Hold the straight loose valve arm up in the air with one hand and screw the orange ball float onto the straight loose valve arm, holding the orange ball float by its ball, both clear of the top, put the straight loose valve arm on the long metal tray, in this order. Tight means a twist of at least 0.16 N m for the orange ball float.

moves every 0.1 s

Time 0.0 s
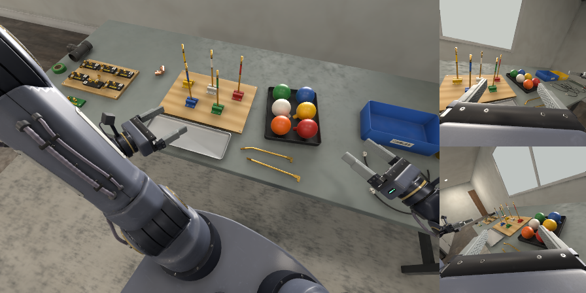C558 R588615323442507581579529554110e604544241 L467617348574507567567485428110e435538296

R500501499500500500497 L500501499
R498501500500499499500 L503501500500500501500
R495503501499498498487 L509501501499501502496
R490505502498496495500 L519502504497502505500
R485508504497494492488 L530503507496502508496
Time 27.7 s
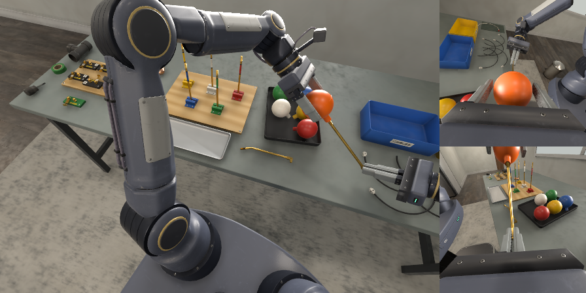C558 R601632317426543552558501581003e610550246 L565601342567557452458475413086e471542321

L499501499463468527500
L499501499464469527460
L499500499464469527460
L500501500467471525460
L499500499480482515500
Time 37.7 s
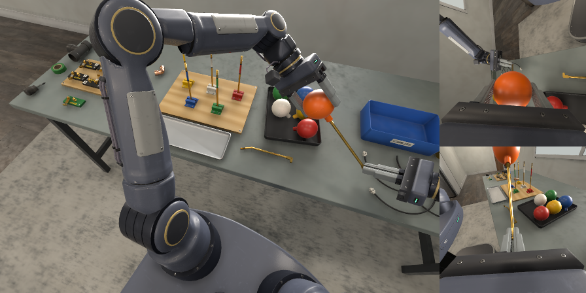C558 R601632317426543553558501581003e610550246 L565601342566558452457581539073e463548329

L499500499535531473500
L500500499536532472500
L500500499536532472500
L499500499535531473500
L499500498535531473500
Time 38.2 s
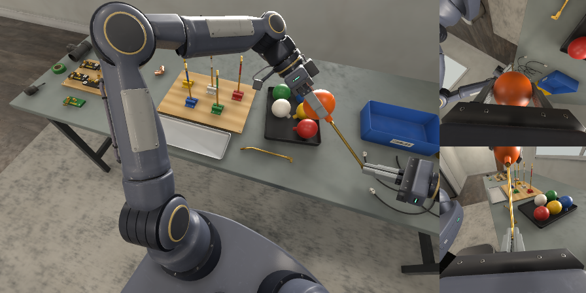C558 R601632317426542553558501581003e610550246 L565601342566558452531537588073e459553333

L499500498536531473500
L499500499536532472500
L499501499535532473500
L499501499535531473500
L499500498536532473500
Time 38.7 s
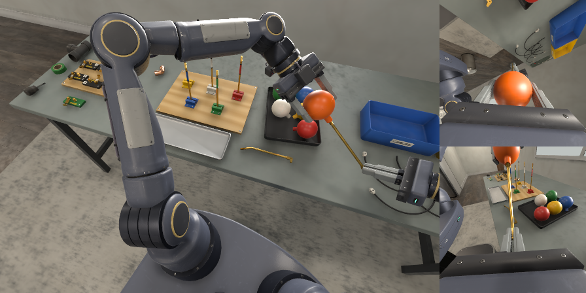C558 R601632317426542552558500582003e610550246 L565602342567557452574456551073e454560339

L500500499537532472500
L500501499536532473500
L499501499537532472500
L499501499534529474513
L499500499520517485500
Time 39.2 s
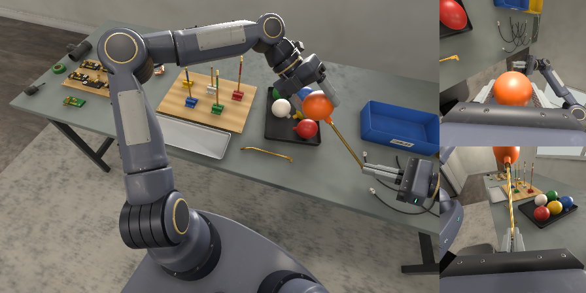C558 R601632317426542552558500582003e610550246 L566602342567557452545418464073e451570346

L499500499503503498500
L499500499485488510500
L500501499472476520500
L499501499466470526500
L499501499464468527500
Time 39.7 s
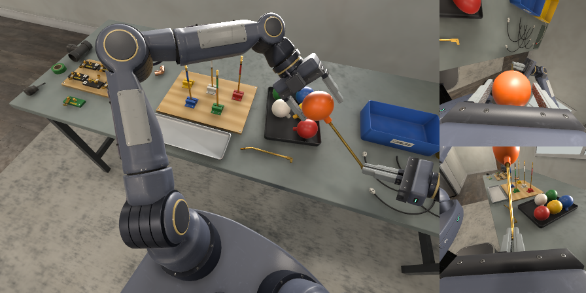C558 R601632317426543552558501581003e610550246 L566602342567557452567426504086e453565343

L499500499465469526500
L499500499463469527500
L499501499464469527500
L500501499463468528500
L500500499463468527500
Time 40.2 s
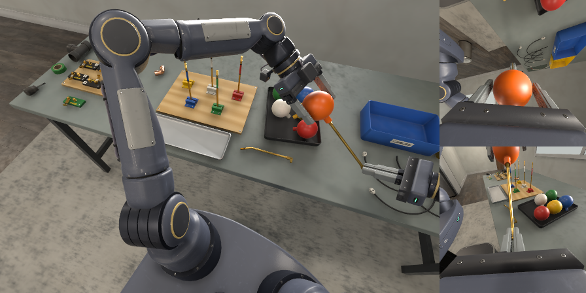C558 R601632317426543552558501581003e610550246 L566602342567557452563492577086e456556337

L499500500464469527500
L499501499464469527500
L499501499464469527500
L499501499464469527500
L499501499464469527500
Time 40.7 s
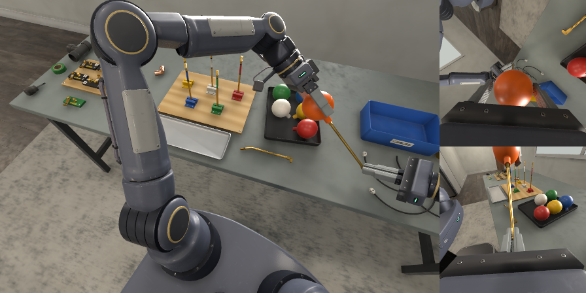C558 R601632317426543552558501581003e610550246 L566601342567557452496567575086e461550331

L499501499464469527500
L499501499464469526500
L499500499465469526500
L499501499463468527500
L499501499464469527500
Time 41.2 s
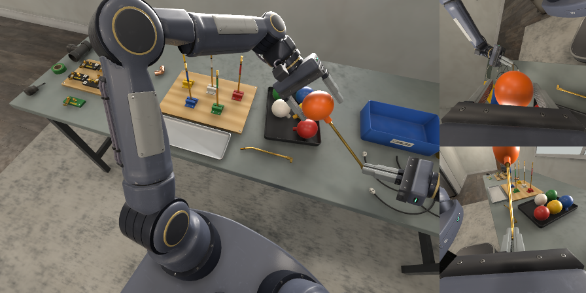C558 R601632317426543552558501581003e610550246 L566601342567557452434575498086e465546327

L499501499463469527500
L499500499464469527500
L499501500464469527500
L499500499464468527500
L499501499463468527500
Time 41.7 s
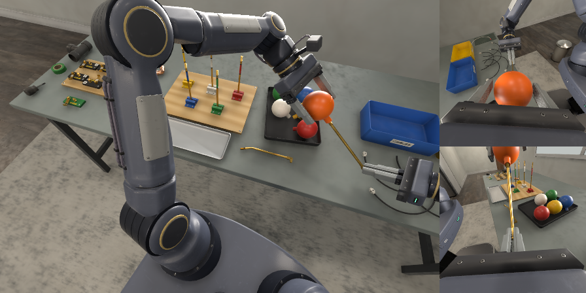C558 R601632317426543552558501581003e610550246 L565601342567557452437509423086e469543323

L499501499463468527500
L499501500464469527500
L499500499464469527500
L499501499464468527460
L499501499464468527460
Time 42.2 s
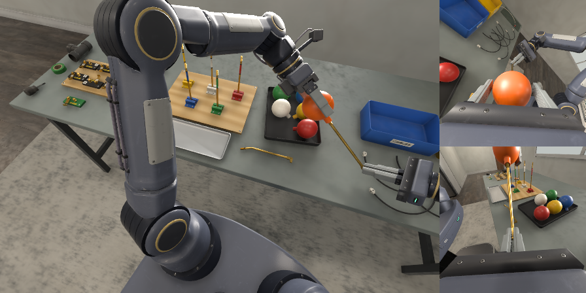C558 R601632317426543552558501581003e610550246 L565602342567557452503434425086e473541319

L499501499466471525460
L499501499478482516500
L499500499493494506460
L499500499499499501490
L499501499500500500490
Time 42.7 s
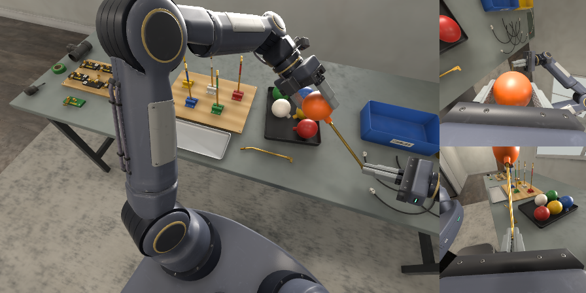C558 R600632317426542552558500582003e610550246 L565601342567557452538419456073e474540318

L499501499500500499490
hold
hold
hold
hold
L499500499515514489500
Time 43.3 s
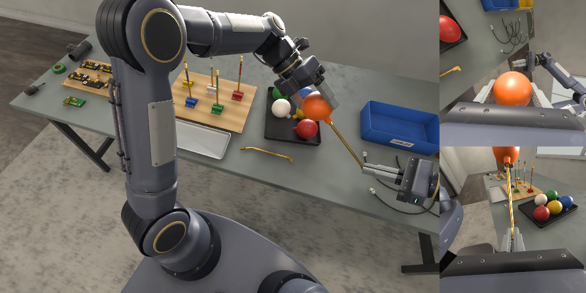C558 R601632317426543552558500582003e610550246 L565602342567557452535419453073e474540318

L499500499531527477500
L499501499537532472500
L499501499536531473500
L499501499536531473500
L499501499535531473500
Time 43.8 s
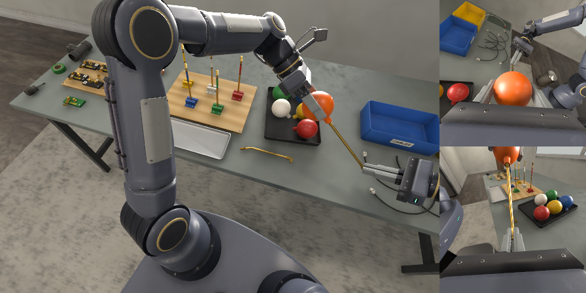C558 R601632317426543552558500582003e610550246 L565602342567557452461472412073e471542321

L499501499536532473500
L499500499536532473500
L499500499536532472500
L499501499535531473500
L499501499536532472500
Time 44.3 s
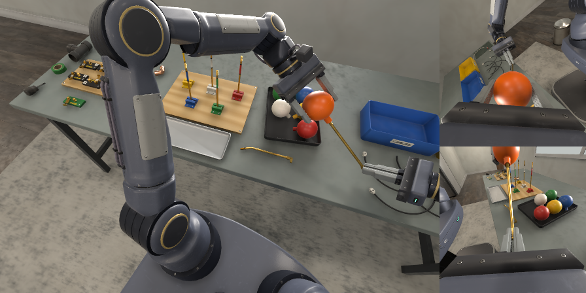C558 R601632317426543552558501581003e610550246 L565602341567557452425551458073e467544324

L499500500537532472500
L500500500537532472500
L500500499536531473500e492508510
L499500499537532472500
L499501499536532472500
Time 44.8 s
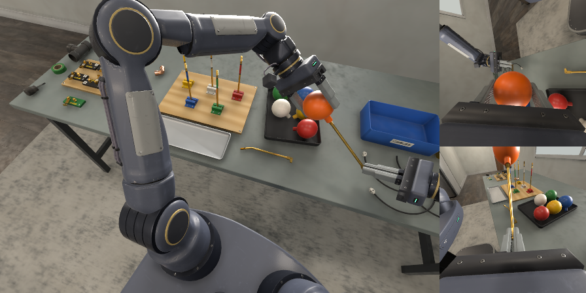C558 R601632317426542553558501581003e610550246 L565602342566558452463581546073e463548329

L499500499536532472500
L500500499536532472500
L500500499536532472500
L499500499536532472500
L499500498535531473500
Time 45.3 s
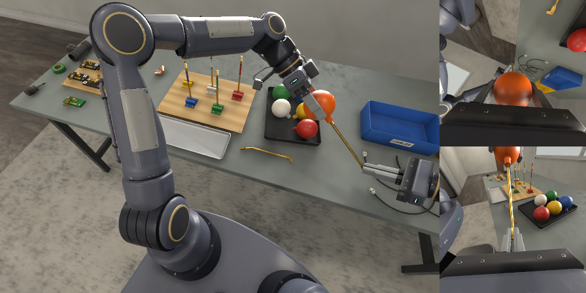C558 R601632317426542552558501581003e610550246 L565602342566558452537529588073e459552333

L499500498535531473500
L499500499536532472500
L499500499536532472500
L499501499536532473500
L500501499536532473500
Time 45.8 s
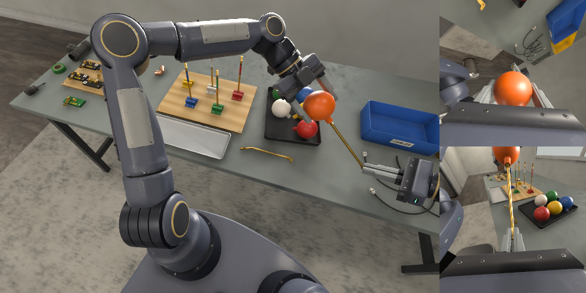C558 R601632317426542552558500582003e610550246 L566602342567557452575449543073e455559339

L499501499537532472500
L499500499537532472500
L499500499536532473500
L499501499533529475513
L499501499520517485500
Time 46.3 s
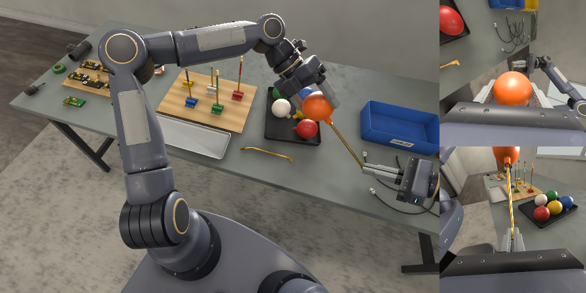C558 R600632317426542552558500582003e610550246 L566602341567557452541418460073e452570346

L499500499502502498500
L500500498485488510500
L499501499472476520500
L499501499466470526500
L499500499464469527500
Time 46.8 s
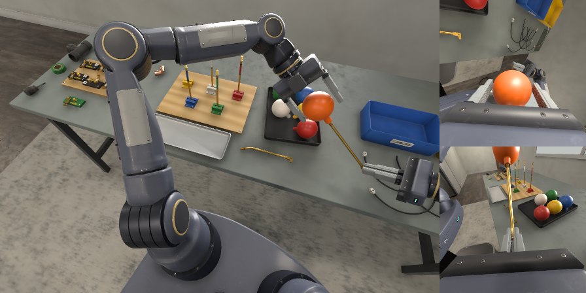C558 R601632317426543552558501581003e610550246 L566602341567557452569429512086e453565343

L500500499463469527500
L499501499463468527500
L499501499463468527500
L499500499464469527500
L499500499464469527500
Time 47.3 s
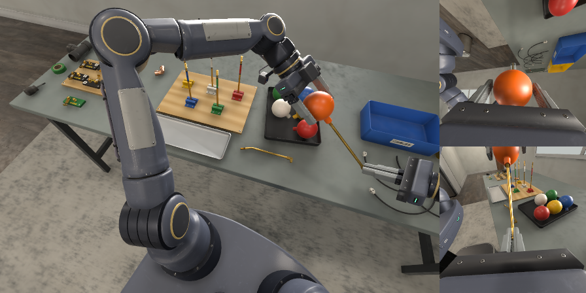C558 R601632317426543552558501581003e610550246 L566602341567557452558501582086e456556336

L499501499465469527500
L499501499464470527500
L499501499463469527500
L499501499464469527500
L499500499464469527500
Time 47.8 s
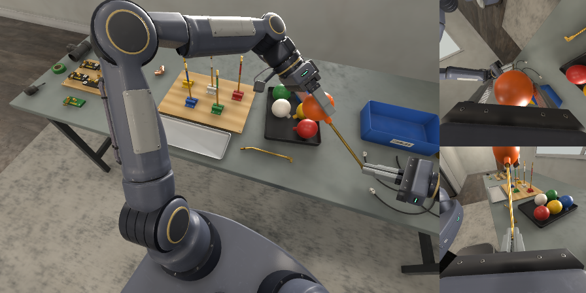C558 R601632317426543552558501581003e610550246 L566602341567557452488572569086e461550331

L499500499464469527500
L499501499465469526500
L499501499464468527500
L499501499463468527500
L499501500464469527500
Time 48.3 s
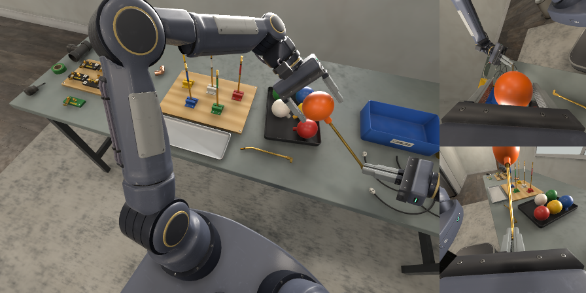C558 R601632317426543552558501581003e610550246 L565602341567557452431571488086e465546326

L499501500464470527500
L500500499464469526500
L499501499465469526500
L499501499464469527500
L499500499464469527500
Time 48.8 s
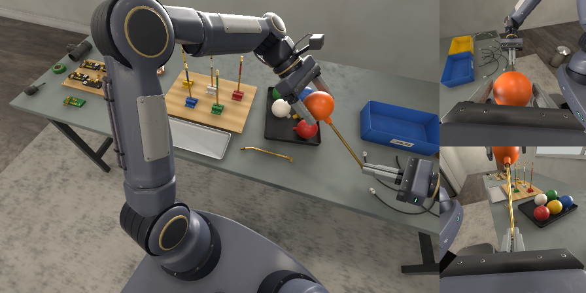C558 R601632317426543552558501581003e610550246 L566602341566557452442500419086e469543323

L499501499465469527500
L499501499465469526500
L499501499464469526500
L499501499464469527460
L499500499464468527460
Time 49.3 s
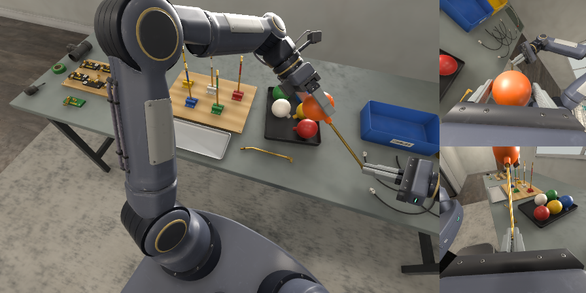C558 R601632317426543552558501581003e610550246 L566602341566557452510429430086e473541319

L499500499467471525460
L499501499478482516500
hold
L499500499499499501460
L499500499500500500490
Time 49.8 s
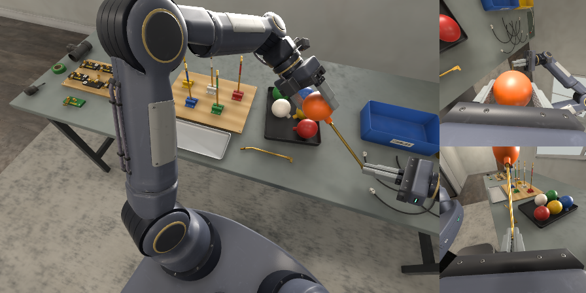C558 R601632317426542552558501582003e610550246 L565602341566557452538419455073e475540318

L499501499500500499490
L499501499500500499490
hold
hold
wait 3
L500500499515513488500
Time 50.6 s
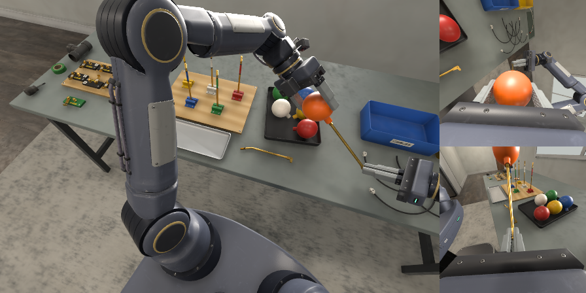C558 R601632317426543552558500582003e610550246 L565602341567557452535419452073e475540318

L500500499531526477500
L499500499536531473500
L499501499536532472500
L499501499536532472500
L499500499536532472500
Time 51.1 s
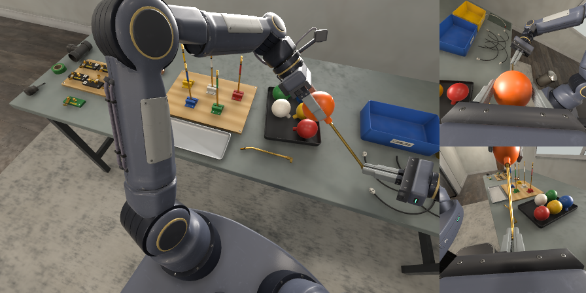C558 R601632317426543552558500582003e610550246 L565602341567558453462472412073e471542321

L499500499536532472500
L499500499536532472500
L499501499535532473500
L499501499536532473500
L499501499536531473500
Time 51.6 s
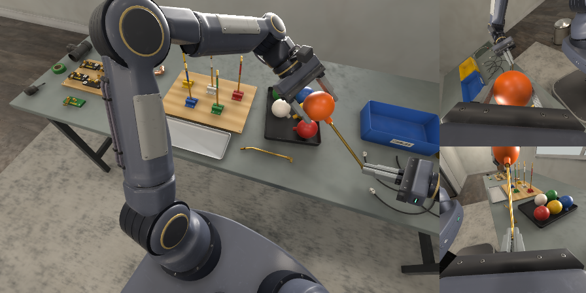C558 R601632317426543552558501582003e610550246 L566602341567557453426552458073e467544324

L499500499537532472500
L499500499536532473500
L499500499536531473500
L499501499537532473500
L499501499536532473500
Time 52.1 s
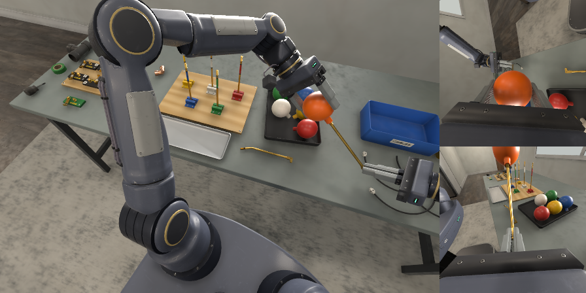C558 R601632317426542552558500582003e610550246 L566602341567558453463581546073e463547328

L499501499535531473500e492510511
L499500499536532473500
L499500499537532472500
L500500499535531473500
L500500499535531473500
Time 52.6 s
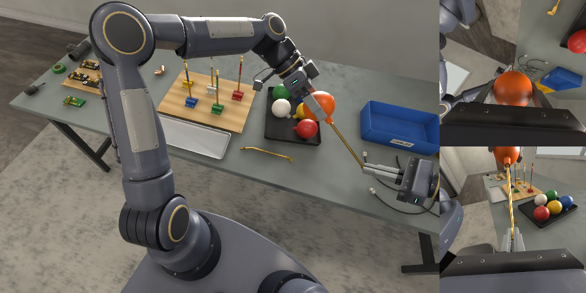C558 R601632317426542552558501581003e610550246 L566602341567558453537530588073e459552333

L499500499536532472500
L499501499536532472500
L499500499536532473500
L499500499536532473500
L499501498536532473500
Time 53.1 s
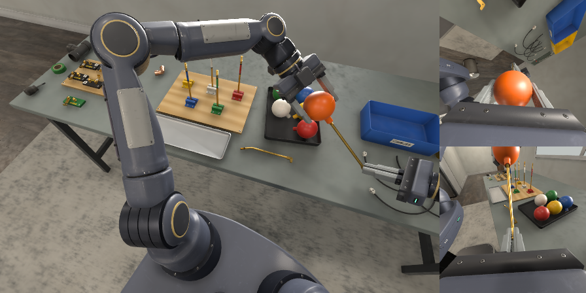C558 R601632317426542552558501582003e610550246 L566602341567557452575448542073e455559339

L499501499536532473500
L499501499535531473500
L499501499536531473500
L499500498534530474513e496524515
L499500499520518485500
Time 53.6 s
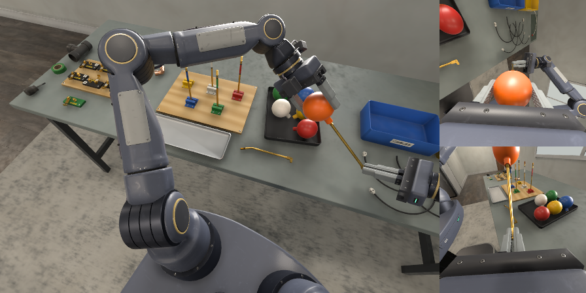C558 R601632317426542552558500582003e610550246 L566602341567557452541418460073e452570346

L499500499503503497500
L499500498485488510500
L500500499472476520500
L500501500467471525500
L499501499465470526500
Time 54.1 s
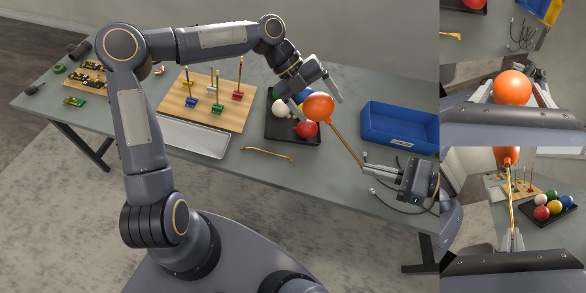C558 R601632317426543552558501581003e610550246 L566602341567557452569429511086e453566343

L499500499464469527500
L499501499465469526500
L499501499464469527500
L499501499464469527500
L500500499465470526500
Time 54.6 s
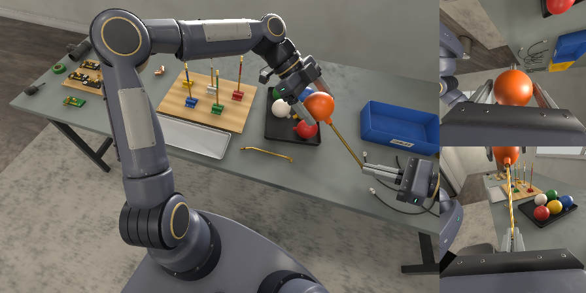C558 R601632317426543552558501581003e610550246 L566602341567557452559498580086e456556337

L499500499464469526500
L499501500464469526500
L499501499465470527500
L499501499465470526500
L499500499464469527500
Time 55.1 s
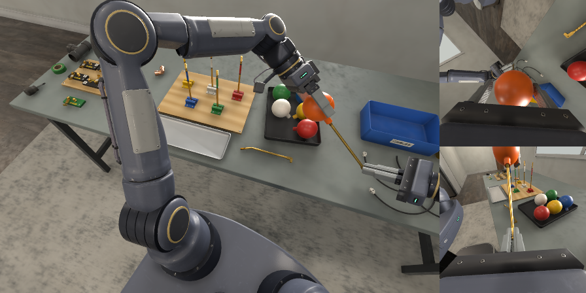C558 R601632317426543552558501581003e610550246 L566602341567557452493569572086e460550331

L499501499464469527500
L499501499464469527500
L499501499465470526500
L499500499465469526500
L499500499465469526500
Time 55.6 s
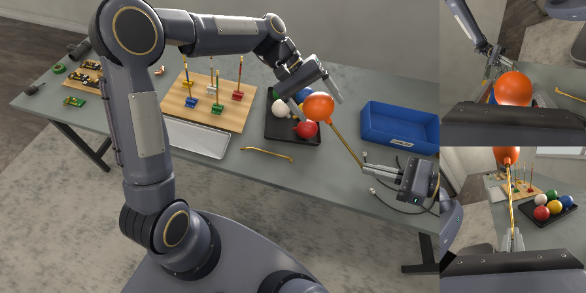C558 R601632317426543552558501581003e610550246 L566602341567557452433574494086e465546327

L499501499464469526500
L499501500464470526500
L499501499464469527500
L499501499465470526500
L499500499465469526460
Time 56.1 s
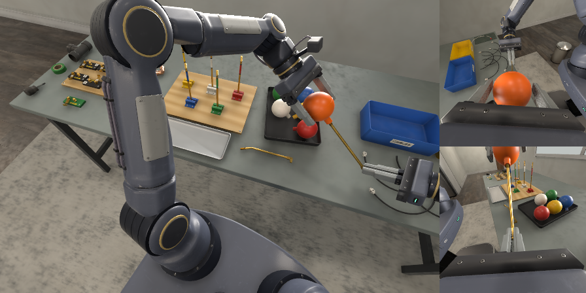C558 R601632317426543552558501581003e610550246 L566602341567557452438507422086e469543323

L499501500465469527460
L499501499466471525460
L500501499479482515460
L499500499493494505490
L499500499499499501490
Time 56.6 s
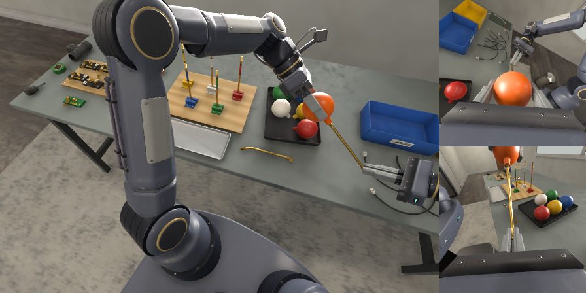C558 R601632317426543552558500582003e610550246 L566602341567557452471460413073e471542321

L499501499500500500490
hold
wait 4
L499501499514512490500
L499501499527524479500
L499501499532528476500
